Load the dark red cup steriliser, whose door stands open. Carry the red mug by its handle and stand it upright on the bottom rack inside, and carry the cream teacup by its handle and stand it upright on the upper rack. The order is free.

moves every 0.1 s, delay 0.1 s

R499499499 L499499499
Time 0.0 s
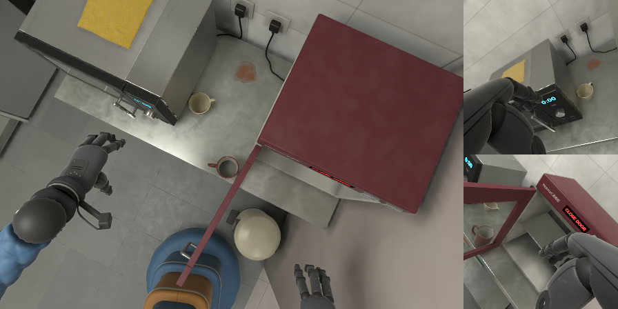C583 R538664191500600500512500599096t517487622i529606624m506607625r482607621e538652099 L430667263500600500488500401096t517513622i529394624m506393625r482393621e373633183

Rm500498500
Rm500481499r501490501
Rm500456486r504458495
Ri500499500m500444464r505436468
Rm500456457r504446448
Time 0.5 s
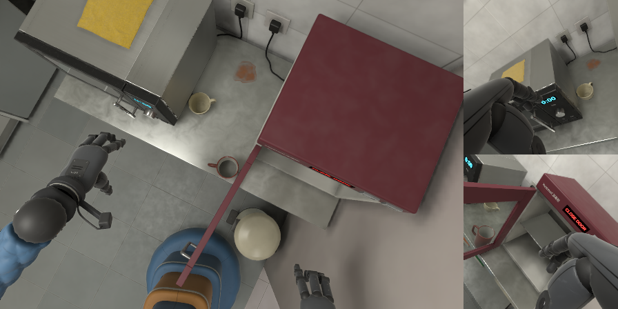C583 R538664191500600500512500599081t517487622i529606624m506565612r486566616e538652099 L430667263500600500488500401096t517513622i529394624m506393625r482393621e373633183

Rm500479467r501474452
hold
Rm500498493r500500492
Rt504500500i500498501m500498496r500498498
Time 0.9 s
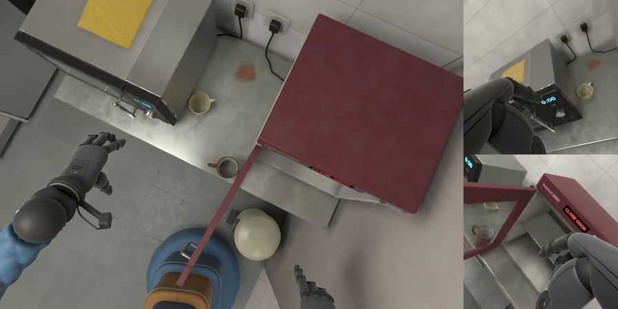C583 R538664191500600500512500599071t517487622i529605624m506544578r487540568e538652099 L430667263500600500488500401096t517513622i529394624m506393625r482393621e373633183

Rt504514502i499492502m500495501r500499506
Rt502521503i498483503
Rt499514503m500497503r500500506
Rt498499501i499487502m500498504r500499505
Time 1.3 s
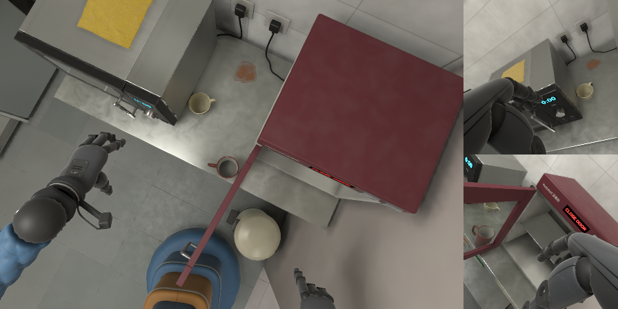C583 R538664191500600500512500599049t520500624i528593626m506539579r487539573e538652099 L430667263500600500488500401096t517513622i529394624m506393625r482393621e373633183

Rt498494500i499490500m500498504r500498504
Rt499497500m500498504r500498504
Rt501508500m500499505r500498504
Rt502514500i500495499m500499505r500499505
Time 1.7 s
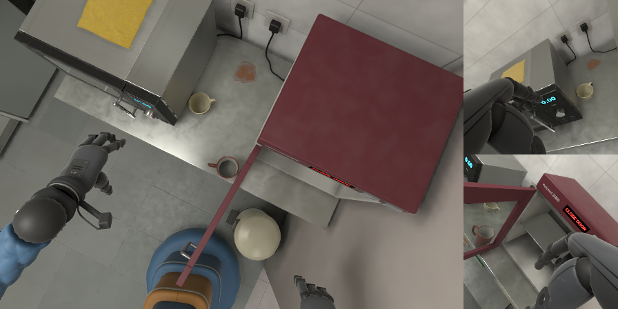C583 R538664191500600500512500599044t518499625i527581627m506537584r487537578e538652099 L430667263500600500488500401096t517513622i529394624m506393625r482393621e373633183

Rt502514499m500499505r500499505
Rt502513498i500495498m500499505r500499505
Ri500497499m500499505r500499505
Rm500499505r500499505
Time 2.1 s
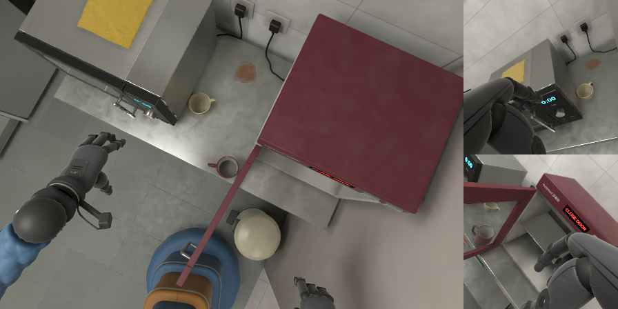C583 R538664191500600500512500599023t520516624i526576625m506536591r488535585e538652099 L430667263500600500488500401096t517513622i529394624m506393625r482393621e373633183

Rm500500505r500500505
Rm500500503r500500505
R499498498r500500505
R498497498r500500505
Rr500500505
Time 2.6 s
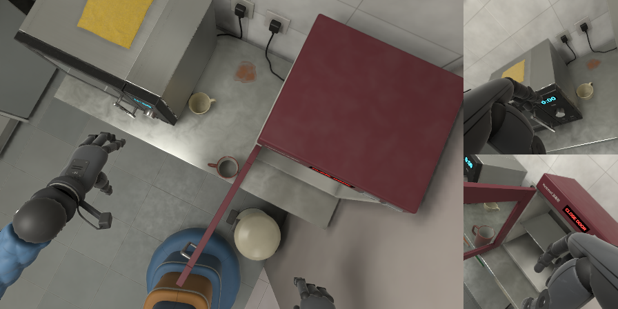C583 R538664191500600500512500599020t521519624i526575625m506535596r488535592e538652099 L430667263500600500488500401096t517513622i529394624m506393625r482393621e373633183

R499498498r500501505
Rr500501505
Rr500501505
Rr500501503
Lm500508500r500502501
Lm500530495r502525501
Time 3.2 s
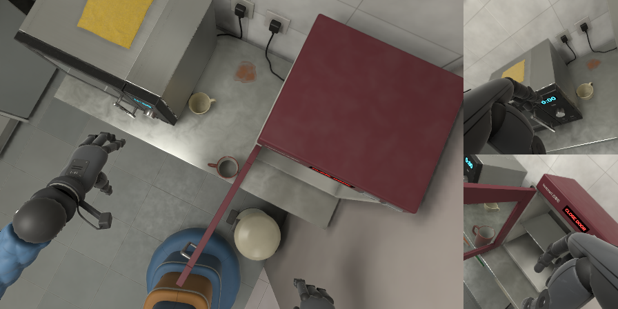C583 R538664191500600500512500599020t521519624i526575625m506535596r488536601e538652099 L430667263500600500488500401096t517513622i529394624m506393625r482393621e373633183

Lm500553475r505555485
Li500501500m500553454r505561459
Lm500533456r503541446
hold
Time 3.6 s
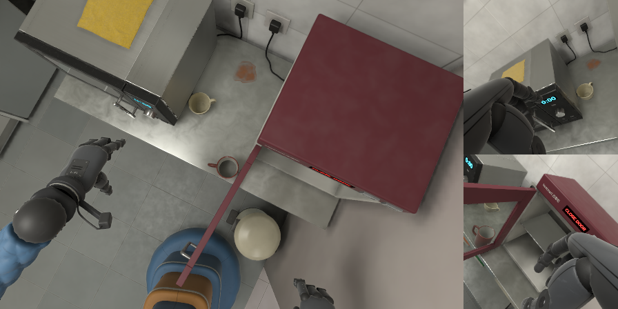C583 R538664191500600500512500599020t521519624i526575625m506535596r488537601e538652099 L430667263500600500488500401073t517513622i529395624m506451592r487454596e373633183

Lr500502482
Lr500500495
Lt504493502i499505501m500504502r500503503
Lt503483502i498513503r500501506
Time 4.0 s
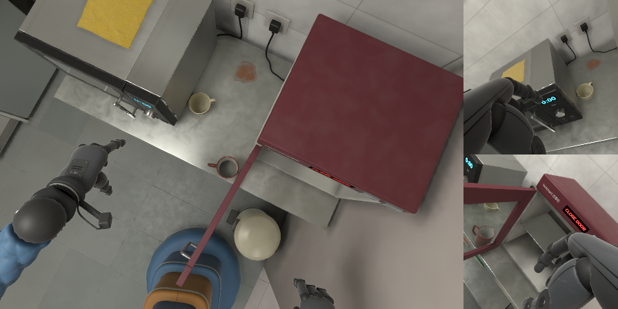C583 R538664191500600500512500599020t521519624i526575625m506535596r488537601e538652099 L430667263500600500488500401071t517513622i529395624m506456575r487460568e373633183

Lt502478502i498517503m500504503
R499499499 Lt501478500i498517502m500503504r500500506
Lt501483500i499512501m500502504r500501505
Li499509500m500502504r500502504
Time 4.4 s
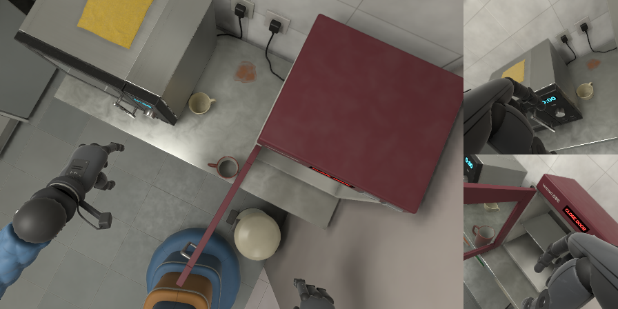C583 R538664191500600500512500599020t521519624i526575625m506535596r488537601e538652099 L430667263500600500488500401035t520489624i527414627m506461580r487461575e373633183

Lt501495500i500506499m500502504r500502504
Lm500502505r500502504
Li500504499m500501505r500501505
Li500504499m500501505r500501505
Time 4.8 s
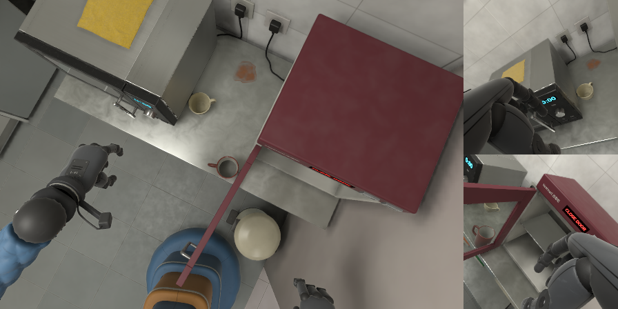C583 R538664191500600500512500599020t521519624i526575625m506535596r488537601e538652099 L430667263500600500488500401023t521482624i526422626m506464586r488464581e373633183

Lm500501505r500501505
Li500502499m500501505r500501505
Lm500501505r500501505
Lm500500505r500500505
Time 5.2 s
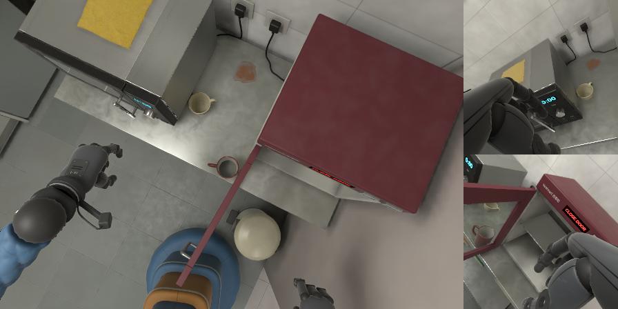C583 R538664191500600500512500599020t521519624i526575625m506535596r488537601e538652099 L430667263500600500488500401020t521482624i526426625m506465592r488465587e373633183

Lr500500505
L499497498r500500505
L498497497r500500505
Lr500499505
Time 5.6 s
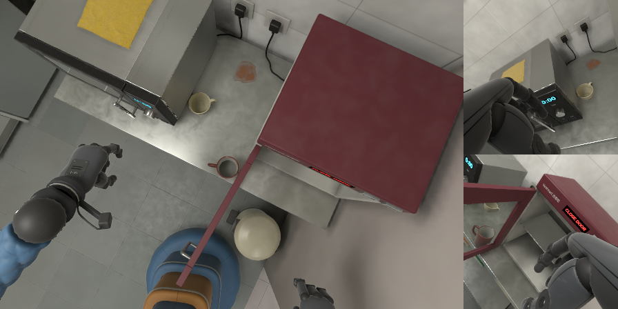C583 R538664191500600500512500599020t521519624i526575625m506535596r488537601e538652099 L430666263500600500488500401020t521482624i526426625m506465596r488465594e373633183

Lr500499505
Lr500499505
Lr500499504
R501496502502502501500 L502498499500500498500
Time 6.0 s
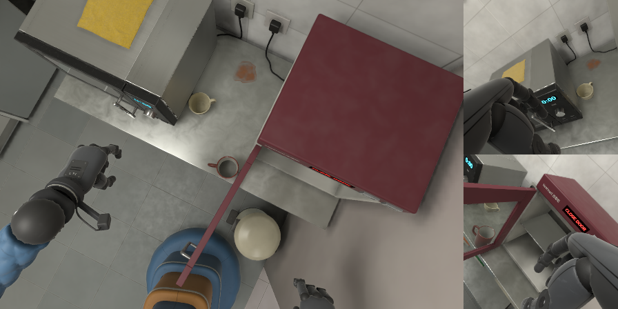C583 R538664191500600500512500599020t521519624i526575625m506535596r488537601e538652099 L429666263500600500488500401020t521482624i526426625m506465596r488464599e373633183

R503491506504505503500 L506496498499500494500
R504486511506508505500 L510494497498500489500
R506482515508511508500 L513492497498501485500
R508479517510512509500 L514492497497501483500
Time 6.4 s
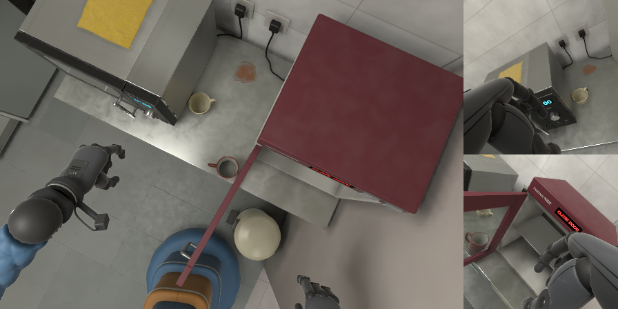C583 R540660195494600507521494598020t521519624i526575625m506535596r488537601e535654103 L434665262512599498488499401020t521482624i526426625m506465596r488464601e373634182

R508478518510512509500 L514491497497500483500
R507479517510513509500 L515491498497500483500
R507479516511513509500 L516492498497501483500
R507479516511513509500 L515492498498501483500e500502498
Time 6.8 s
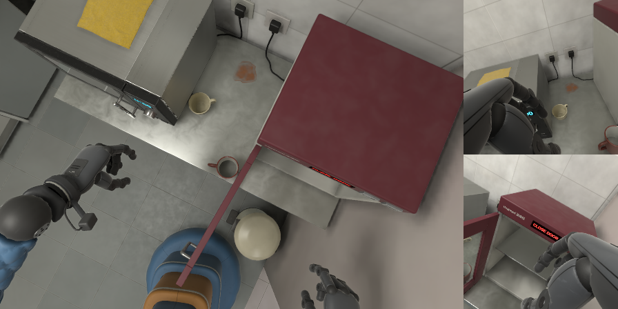C583 R543652203484596522539486591020t521519624i526575625m506535596r488537601e531655109 L441662262534594494487498401020t521482624i526426625m506465596r488464601e374636180

R508479516510513509500 L514491498498500483500e496499500
R507479516510512509500e494501517 L513492499497500483500e498500500
R507479515510512509500e500500512 L515492499497501483500e504502499
R507479515511513509500e503499510 L516492499497501483500e504502499
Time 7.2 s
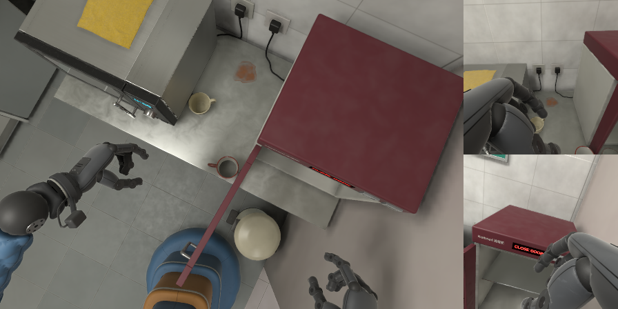C583 R546642213475587543560479577020t521519624i526575625m506535596r488537601e527656117 L449658262560579490486498401020t521482624i526426625m506465596r488464601e374637179

R507479514511513509500e502498510 L516491500497500482500e501500501
R506479514511512509500e496499514 L514491500497500483500e500498502
R505478514511512509500e498498514 L513490501498500483500e501497503
R505478514510512509500e504497511 L514491502497500483500e506498502
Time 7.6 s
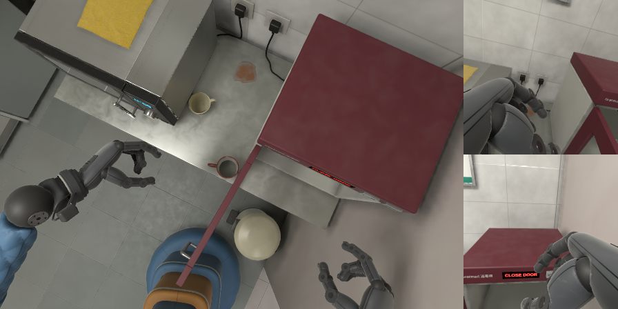C583 R549632220473575561577478560020t521519624i526575625m506535596r488537601e527656122 L457653262579560486484498401020t521482624i526426625m506465596r488464601e374637180

R506479514510512509500e504496512 L514492502497500483500
R507479514511512510500e501497514 L513491501498500485500
R506479513511512510500e498497515 L510494500499500489500
R505478513511511509500e498497516 L505496500499500494500
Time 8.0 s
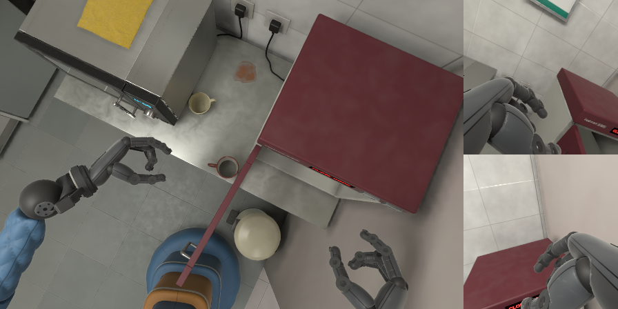C583 R553623228476560576589483542020t521519624i526575625m506535596r488537601e528654128 L464650264591540484484498401020t521482624i526426625m506465596r488464601e379638179

R505478513511511509500e502495516 L501497499
R504478513511512509500e504494516
R505477513511512509500e499494519
R505480511510510508500e499494518
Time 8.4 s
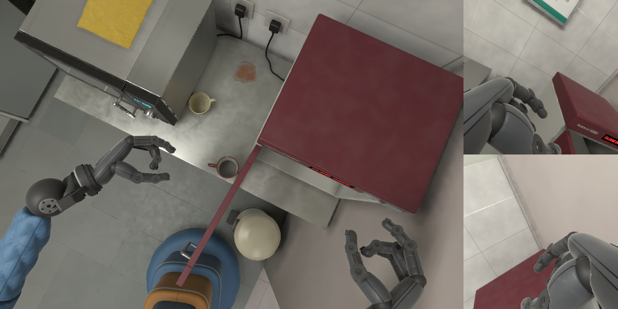C583 R555614234482546587596490525020t521519624i526575625m506535596r488537601e528653133 L465649264592536484484498401020t521482624i526426625m506465596r488464601e380638179

R503485509508507507500e499495514
R501490504504504504500e498497510 L499499498
R499495500502502501500
hold
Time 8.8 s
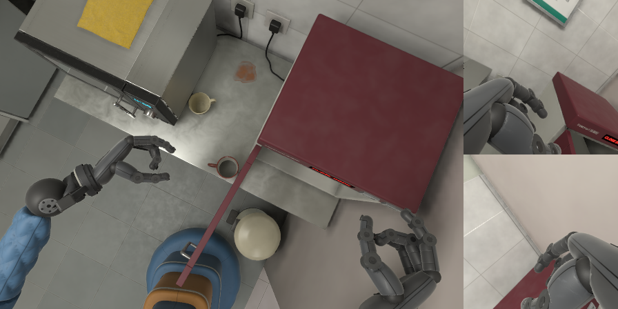C583 R557607239488534593599498513020t521519624i526575625m506535596r488537601e527651139 L465649264592536484484498401020t521482624i526426625m506465596r488464601e380638179

R499499499500500500500
hold
R500499499 L499499499
R500502498e495504503 L499502499e502503501
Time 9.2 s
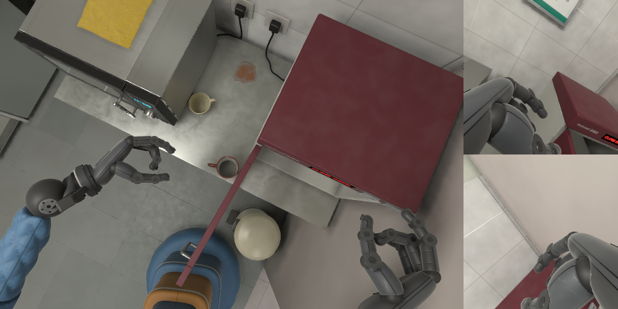C583 R557607239489533594599498513020t521519624i526575625m506535596r488537601e527651139 L465649264592537484484498401020t521482624i526426625m506465596r488464601e380638179

R499506498e489509506 L499505498500500499500e503508500
R498509499e488512507 L499510498e504512500
R499512499e489514506 L500512499e504514500
R500515498e490517506 L500515499e503517500
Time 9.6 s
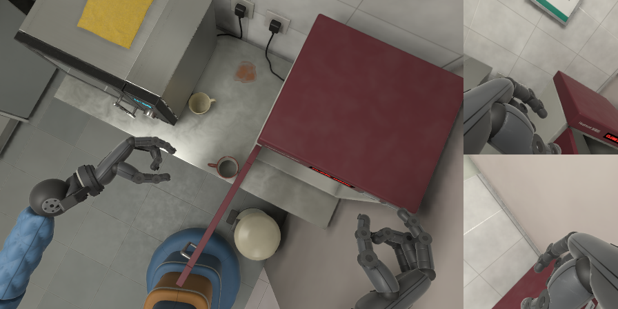C583 R557611239489533594599498513020t521519624i526575625m506535596r488537601e522656141 L465653264592536484484498401020t521482624i526426625m506465596r488464601e381643179

R499518498e490520505 L499518498e503520500
R499521499e489521504 L499522498e503521500
R499524499e488522502 L499524498e504521500
R499523499e490521502 L499522499e504520500
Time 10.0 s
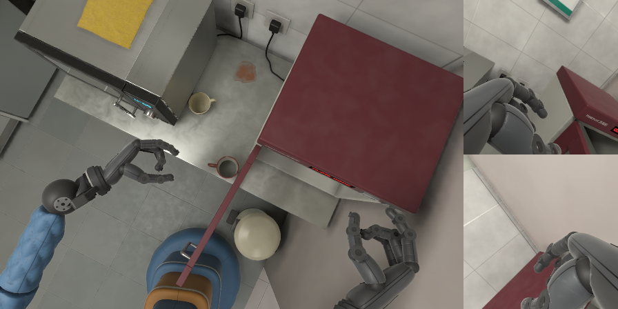C583 R557619239489533594599498513020t521519624i526575625m506535596r488537601e519663142 L465661264592536484484498401020t521482624i526426625m506465596r488464601e381650178

R499520498e494520503 L499519499e503519501
R499519498e494519504 L500519499e502519501
R499519499e494519504 L500519498e502520501
R500517499e496519505 L499517498e502520501
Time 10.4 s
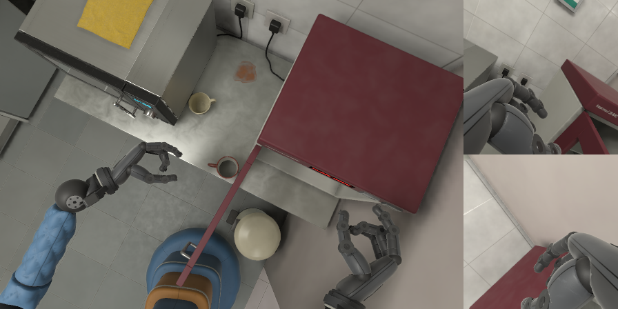C583 R557630239489533594599498513020t521519624i526575625m506535596r488537601e515673142 L465672264592536484484498401020t521482624i526426625m506465596r488464601e382660178

R499518499e496519504 L499517499e502520501
R499520499e495520503 L500519499e502520501
R499520498e495520503 L500521498e502520501
R499519498e496519503 L499519498e502520501
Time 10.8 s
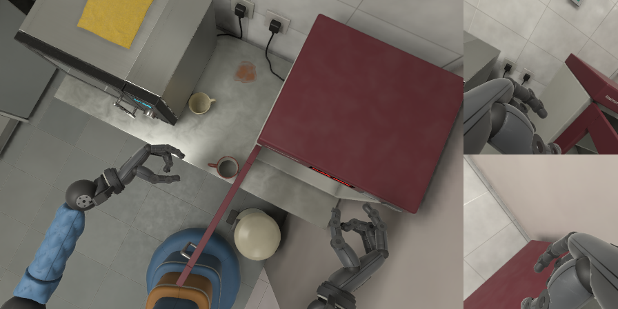C583 R557640239489534594599498513020t521519624i526575625m506535596r488537601e512684143 L465682264592536484484498401020t521482624i526426625m506465596r488464601e382671178

R500517499e496519504 L499517499e502520501
R500518499e496519504 L499519499e502520501
R499519499e496519503 L499519499e501520501
R499518499e496519503 L499518499e501520501
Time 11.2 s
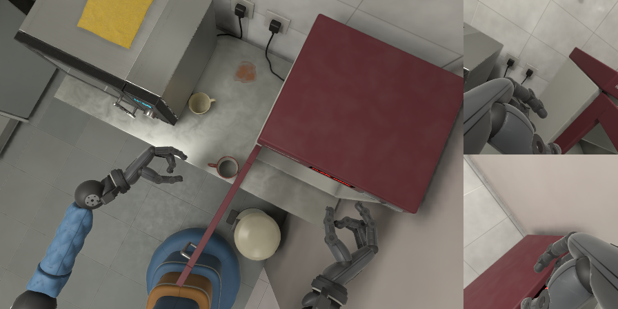C583 R557649239489534594599498513020t521519624i526575625m506535596r488537601e510693144 L465691264592536484484498401020t521482624i526426625m506465596r488464601e383681178

R499517499e496519504 L499518499e501520501
R499519498e496520503 L500520498e501520501
R500519498e496520503 L500519498e501521501
R500518499e497519504 L499517499e501521501
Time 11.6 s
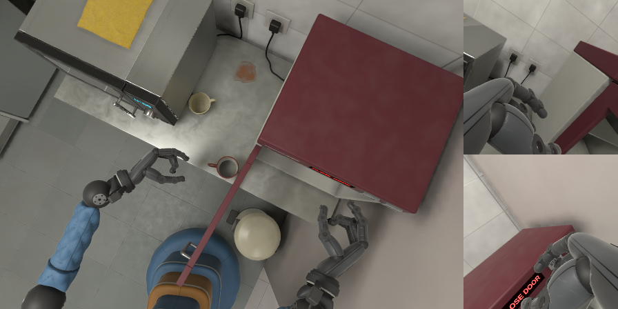C583 R557657239489533594599498513020t521519624i526575625m506535596r488537601e509699145 L465699264592536484484498401020t521482624i526426625m506465596r488464601e383688178

R499519499e496519504 L499518499e501521501
R499521499e496520503 L500520498e501521501
R499519499e497520504 L500519498e501521501
R499518499e497519504 L499519499e501521501
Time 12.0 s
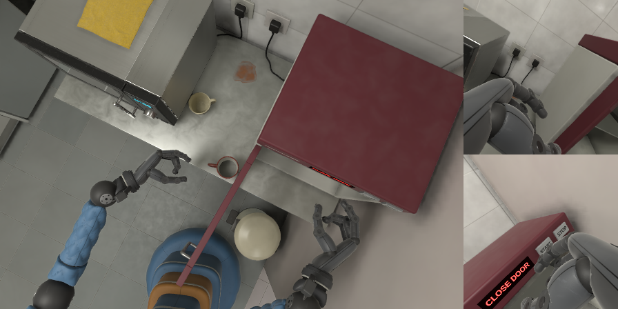C583 R557668239489534594599498513020t521519624i526575625m506535596r488537601e507711147 L465709264592536484484498401020t521482624i526426625m506465596r488464601e383700178

R499519499e496519504 L499519499e501521501
R500519499e496519504 L500519499e501521501
R500518498e497519504 L500518499e501521502
R500519498e497520504 L499518499e501521502
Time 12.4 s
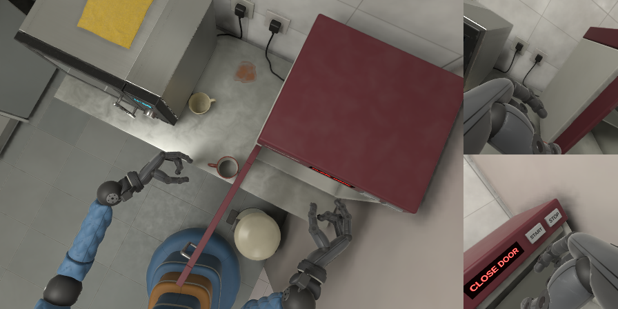C583 R557677239489533594599498513020t521519624i526575625m506535596r488537601e505720148 L465719264592536484484498401020t521482624i526426625m506465596r488464601e383710178

R499519499e496520504 L499519499e500522501
R499518499e496519505 L499519499e500522502
R499518499e496519505 L499518499e501522502
R500519499e496519505 L500519499e501522501
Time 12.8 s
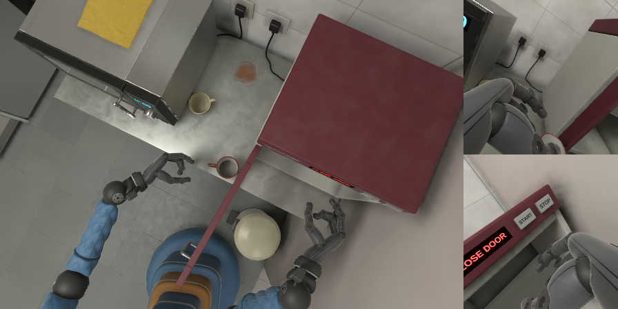C583 R557685239489533594599498513020t521519624i526575625m506535596r488537601e503729149 L465728264592536484484498401020t521482624i526426625m506465596r488464601e383720178

R500519499e496519505 L500518498e501522502
R499517499e496519506 L500516499e500522502
R499514498e496518509 L499514499e499522503
R499511498e497515509 L499511499e500519503
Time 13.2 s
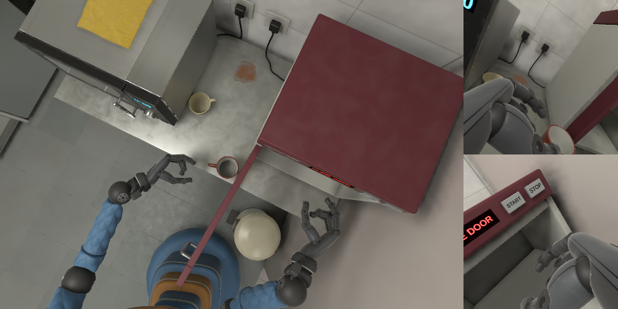C583 R557693239489533594599498513020t521519624i526575625m506535596r488537601e502736151 L465735264592536484484498401020t521482624i526426625m506465596r488464601e383728178

R499507499e496509507 L499507499e501512502
R500504499e495503505 L500503498e501506501
R500501498e496500503
hold
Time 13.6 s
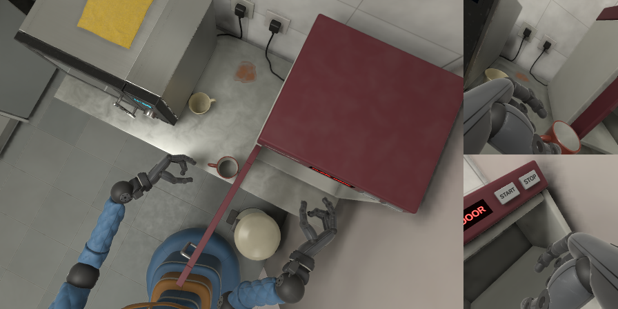C583 R557697239489533594599498513020t521519624i526575625m506535596r488537601e500740154 L465739264592536484484498401020t521482624i526426625m506465596r488464601e382735178

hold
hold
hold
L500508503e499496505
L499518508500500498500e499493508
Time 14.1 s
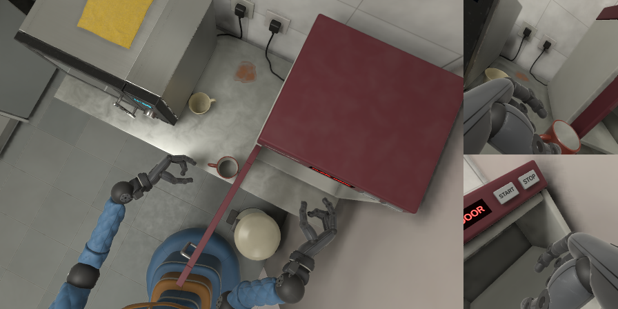C583 R557697239489533594599498513020t521519624i526575625m506535596r488537601e499740154 L465739264592536484484498401020t521482624i526426625m506465596r488464601e382735178

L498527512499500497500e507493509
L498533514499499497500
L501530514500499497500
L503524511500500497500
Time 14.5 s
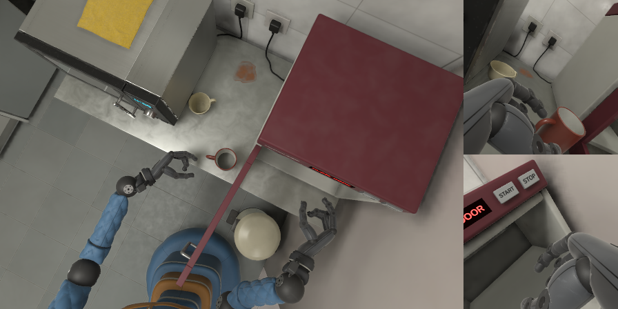C583 R557697239489533594599498513020t521519624i526575625m506535596r488537601e499740154 L464753270594531484484498401020t521482624i526426625m506465596r488464601e388731183

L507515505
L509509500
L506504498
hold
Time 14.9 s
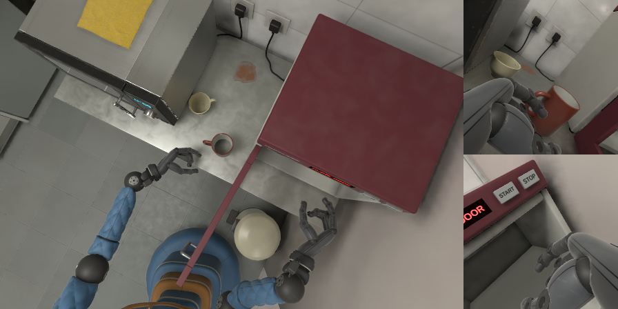C583 R557697239489533594599498513020t521519624i526575625m506535596r488537601e499740154 L468759273594529484484498401020t521482624i526426625m506465596r488464601e393727186

hold
hold
R502501504501500501500e507501498 L497490500
R504503509502501501500e514503495 L495479503e489499503
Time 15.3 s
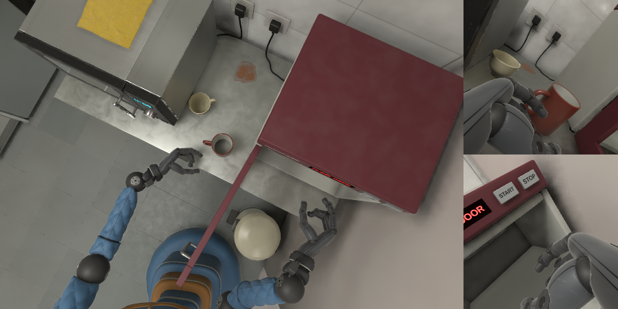C583 R557697239489533594599498513020t521519624i526575625m506535596r488537601e499740154 L468759272594530484484498401020t521482624i526426625m506465596r488464601e393727186

R507504508502502501500e514503495 L494468506e485497506
R509503504502502501500e511502497 L492460507
R506500501e506500499 L491457507
Re502500500 L491457507
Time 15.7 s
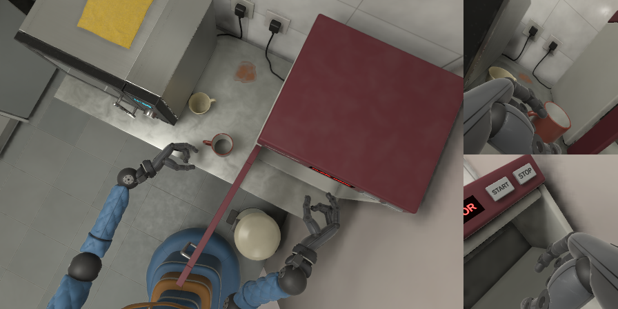C583 R561699242490530595599499510020t521519624i526575625m506535596r488537601e505742152 L465744276594530484484498401020t521482624i526426625m506465596r488464601e387727187

L492457507
L493460507500500499500
L494466505
L496476503
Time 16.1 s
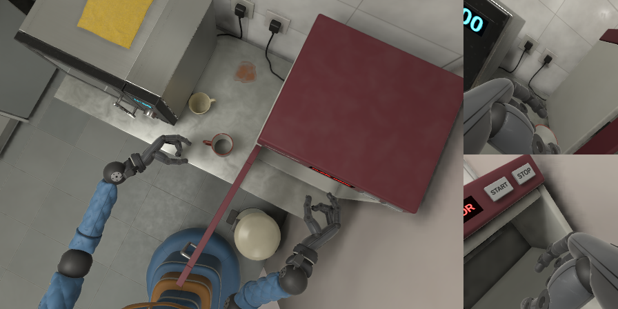C583 R561699242490530595599499510020t521519624i526575625m506535596r488537601e506742152 L462727279594529484484498401020t521482624i526426625m506465596r488464601e382723192

L498487501
L498495499
hold
hold
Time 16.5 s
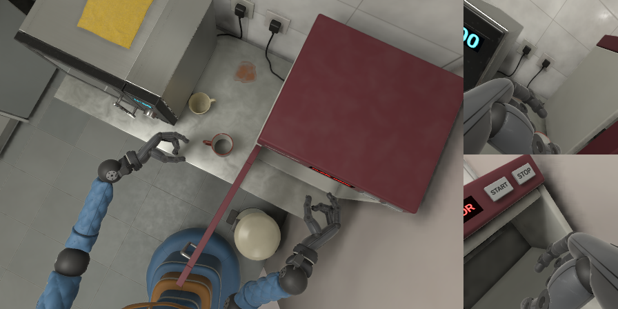C583 R561699242490530595599499510020t521519624i526575625m506535596r488537601e506742152 L461722280594529484484498401020t521482624i526426625m506465596r488464601e380721193

R499499499 L500500499
R500503499e512507495 L500504499e503504501
R500511500e525516490 L500510499e505514500
R500518500e530523488 L500518499e506523500
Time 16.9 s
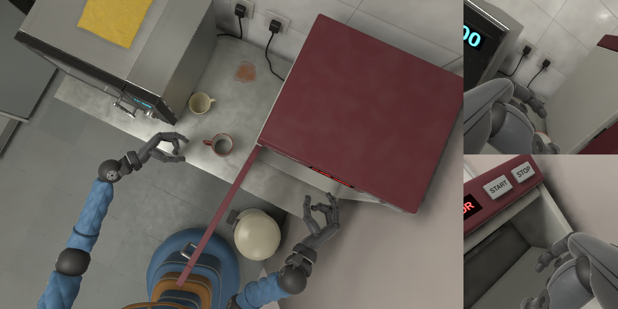C583 R561702243490530595599499510020t521519624i526575625m506535596r488537601e511745149 L461725280594529484484498401020t521482624i526426625m506465596r488464601e381724193

R500523499e530525487 L500523499e505526500
R500525499e529524486 L500525499e505527500
R499522499500500500500e525522489 L500522499e504526501
R499520499e523520493 L500521499e502525501
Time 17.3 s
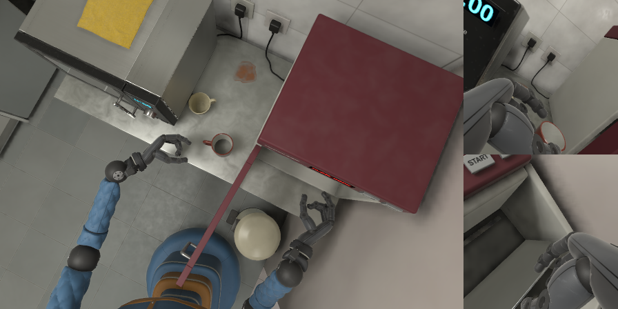C583 R561713243491531595600500510020t521519624i526575625m506535596r488537601e523756143 L461737280594529484484498401020t521482624i526426625m506465596r488464601e383736193

R499519499e519519495 L499519499e501525502
R499518499e512520498 L499518499e501525502
R500518499e506520501 L499518499e501525502
R499518499e503521503 L499518498e501525502
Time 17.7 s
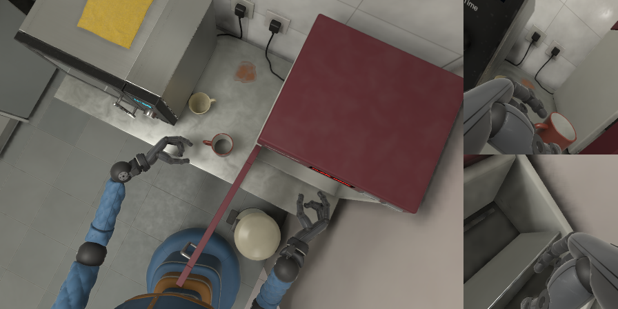C583 R561722243491531595600500510020t521519624i526575625m506535596r488537601e528763142 L461745280594529484484498401020t521482624i526426625m506465596r488464601e383745193

R499516498e502521504 L499515498e501525502
R500511498e504520507 L499511498e501524503
R500504498e503512507 Le501515503
R499499498
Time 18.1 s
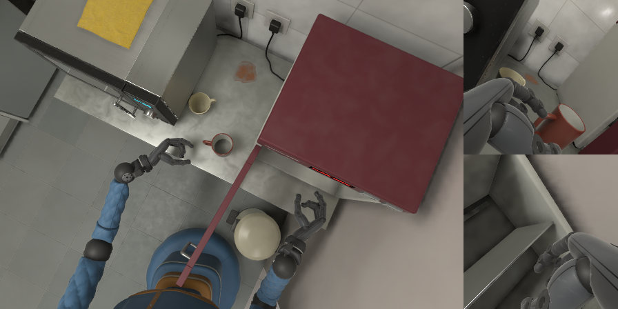C583 R561729243491531595599500510020t521519624i526575625m506535596r488537601e530772143 L461752280594529484484498401020t521482624i526426625m506465596r488464601e383756193

R499497498
hold
hold
L500501501
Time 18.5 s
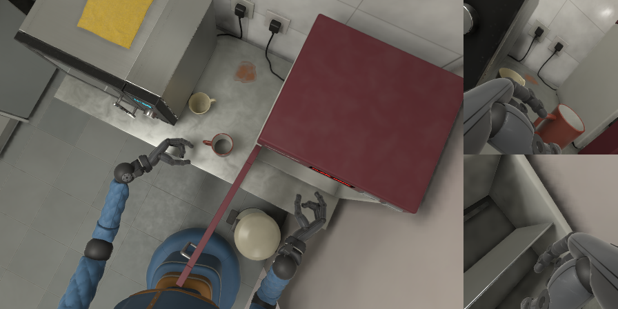C583 R561728242491531595599500510020t521519624i526575625m506535596r488537601e530773144 L461751280594529484484498401020t521482624i526426625m506465596r488464601e383758194

L499504508e500493507
L498509517e500486514
L497513528500499501500e508478520
L499513532
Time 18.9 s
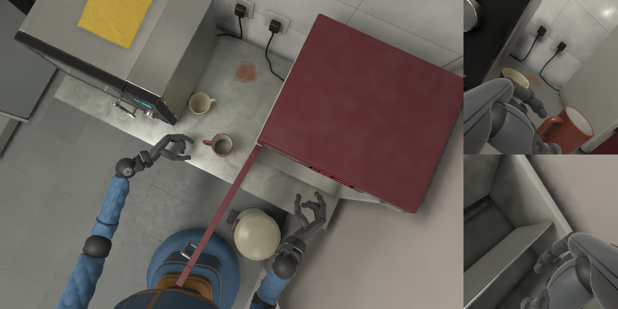C583 R561728242491531595599500510020t521519624i526575625m506535596r488537601e530773144 L460755288594529484484498401020t521482624i526426625m506465596r488464601e384752199

L505510519
L510508504
R499498498 L507504498
hold
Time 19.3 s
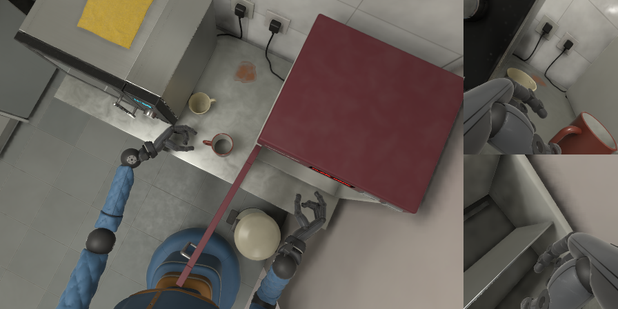C583 R561728242491531595599500510020t521519624i526575625m506535596r488537601e530773144 L463759293594530485485498401020t521482624i526426625m506465596r488464601e389747203

hold
hold
L505501498
L511503497
L516501496500501499500
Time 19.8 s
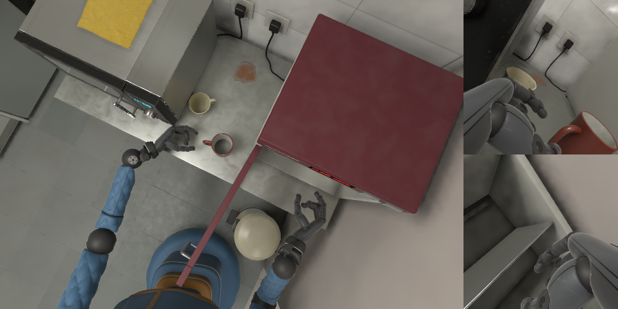C583 R561728242491531595599500510020t521519624i526575625m506535596r488537601e530773144 L464760293594530485485498401020t521482624i526426625m506465596r488464601e390747203

L519500495
L519499495e510494503
L515499495e505494504
L509499496e503494503
